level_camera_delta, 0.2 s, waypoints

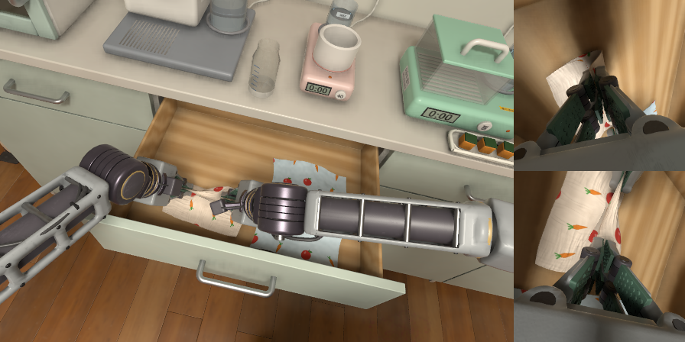R 27 621 322, -30 83 47, 17 -44 88, 2. L -94 624 349, 30 86 41, 17 -47 86, 3. Camera 1354, 11 83 54, 99 -13 0

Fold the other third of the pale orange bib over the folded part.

R496497485467501502535 L497498487465499510535
